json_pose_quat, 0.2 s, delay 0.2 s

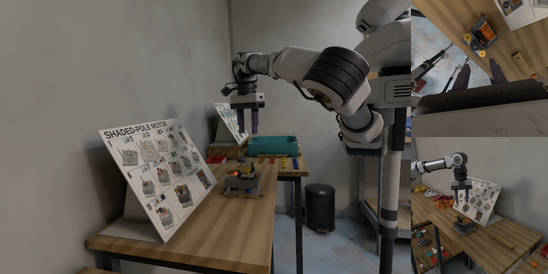R 586 8 212, 1 0 -100, 87 -49 1, 44. Base. Camera 470 806 304, 32 -94 -13, -95 -31 -7
{"arm": {"position": [0.586, 0.008, 0.212], "rotation": [0.002, 0.863, 0.505, 0.002], "gripper": 0.044}, "base": [0.000, 0.000, 0.000]}

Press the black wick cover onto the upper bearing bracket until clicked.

{"done": true}
